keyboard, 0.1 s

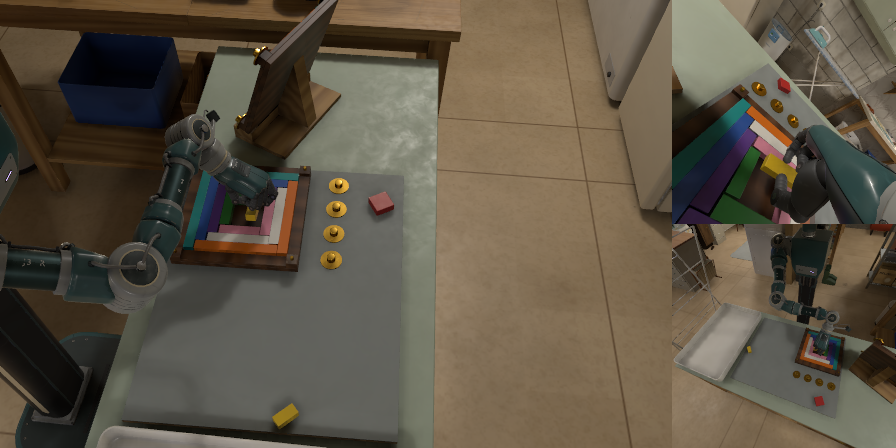R -182 1077 835, 0 99 -13, 100 -1 -9, 9, tips 18 30 107, 18 62 109, 6 45 63, -10 43 56, -22 42 51. Base. Camera 1144, 0 81 59, 100 1 0

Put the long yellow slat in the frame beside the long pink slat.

> a1 f7 w1 i2 q1 x9
